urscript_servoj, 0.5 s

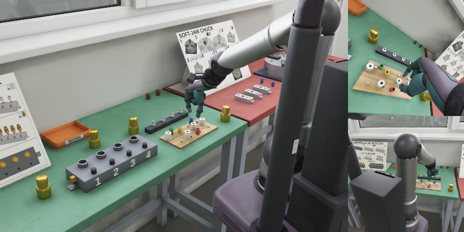R joints -92 -4 -91 123 -4 21 -1, 467 18 86, 0 0 -100, 100 7 0, 18, tips 15 24 124, 15 70 126, 6 44 74, -10 40 66, -21 39 60. Torso joints 478. Base. Camera -491 683 644, 77 -47 -44, -51 -86 2
servoj([-1.6022, -0.0729, -1.5827, 2.1412, -0.0706, 0.3579, -0.0188])
rq_move(208)
set_thumb([0.015, 0.024, 0.124])
set_index([0.015, 0.070, 0.126])
set_middle([0.006, 0.044, 0.074])
set_ring([-0.010, 0.040, 0.066])
set_little([-0.021, 0.039, 0.060])
set_torso([0.478])
set_base([0.000, 0.000, 0.0000])

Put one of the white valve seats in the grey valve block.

servoj([-1.8421, -0.2413, -1.9112, 2.0817, -0.2169, 0.3511, -0.0753])
set_little([-0.022, 0.039, 0.059])
